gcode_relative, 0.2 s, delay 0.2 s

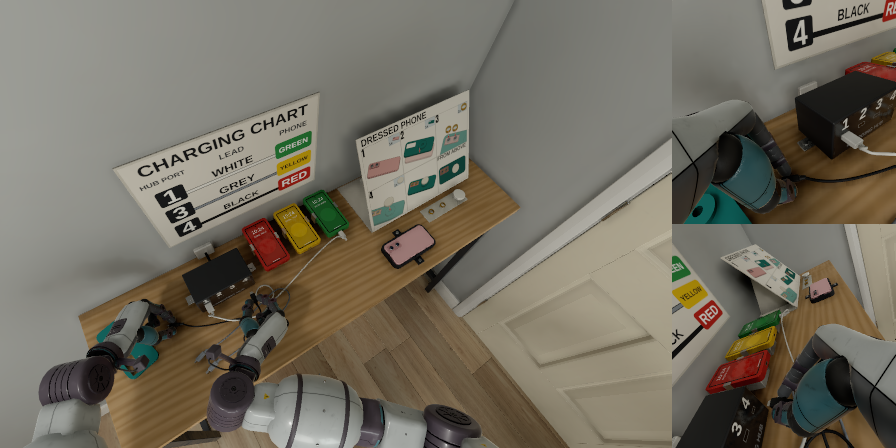R 771 -37 58, 85 -8 -53, -14 -99 -7, 0, tips 22 45 153, 24 73 155, 9 56 79. L 847 165 22, -6 -38 -92, -96 27 -5, 0, tips 22 -43 154, 24 -71 155, 9 -54 93. Base. Camera 476 12 926, 38 -35 -86, -56 -83 9

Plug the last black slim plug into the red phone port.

T2 M100 (thumb) 1.1 -6.7 -1.8
T2 M100 (index) 1.3 6.8 -1.7
T2 M100 (middle) 0.0 1.1 -3.7
